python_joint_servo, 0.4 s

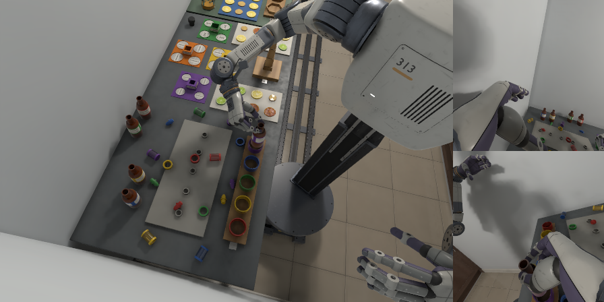R joints -45 35 28 117 111 -75 -21, 232 -265 158, -33 80 -51, 92 38 1, 9, tips 15 29 124, 16 60 125, 6 45 62, -10 43 56, -22 42 51. L joints 15 24 8 131 85 -75 24, 424 113 414, -9 -85 -52, -85 34 -41, 96, tips 15 11 123, 21 -104 125, 4 -104 125, -13 -105 122, -28 -103 103. Torso joints 851. Base. Camera 662 -72 860, -37 -27 -89, -67 74 5
right.servo_j([-0.785, 0.603, 0.496, 2.047, 1.940, -1.307, -0.362])
right.gripper.move(0.009)
right.move_thumb(0.015, 0.029, 0.124)
right.move_index(0.016, 0.060, 0.125)
right.move_middle(0.006, 0.045, 0.062)
right.move_ring(-0.010, 0.043, 0.056)
right.move_little(-0.022, 0.042, 0.051)
left.servo_j([0.260, 0.426, 0.143, 2.293, 1.490, -1.304, 0.418])
left.gripper.move(0.096)
left.move_thumb(0.015, 0.011, 0.123)
left.move_index(0.021, -0.104, 0.125)
left.move_middle(0.004, -0.104, 0.125)
left.move_ring(-0.013, -0.105, 0.122)
left.move_little(-0.028, -0.103, 0.103)
torso.move(0.851)
base.move(0.000, 0.000, 0.000)

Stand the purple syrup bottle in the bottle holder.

right.servo_j([-0.779, 0.600, 0.478, 2.035, 1.934, -1.309, -0.378])
right.gripper.move(0.000)
right.move_thumb(0.016, 0.040, 0.121)
right.move_index(0.018, 0.048, 0.121)
right.move_middle(0.006, 0.045, 0.063)
right.move_ring(-0.010, 0.042, 0.056)
left.servo_j([0.259, 0.426, 0.144, 2.294, 1.491, -1.304, 0.418])
left.move_index(0.021, -0.103, 0.125)
left.move_middle(0.004, -0.105, 0.125)
